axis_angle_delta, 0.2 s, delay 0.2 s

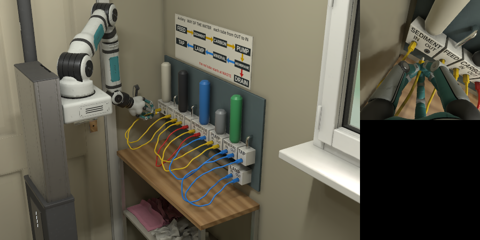R 549 292 1015, 84 9 -54, -14 -91 -38, 7, tips 0 -10 146, 9 -3 144, 7 9 146, -5 12 145, -11 -4 145. Base. Camera -578 -1834 1956, 48 79 -38, 85 -52 -1

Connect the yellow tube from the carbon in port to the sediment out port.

position: 0.5 0.1 -0.1; rotation: 0.23 -0.46 -0.86 1.9; gripper: 1.7; thumb: 0.0 2.2 -1.6; index: -2.7 0.8 -2.1; middle: -1.9 -2.6 -2.5; ring: 1.6 -2.7 -2.3; little: 2.8 1.0 -2.2
base: 0.0 0.0 0.0
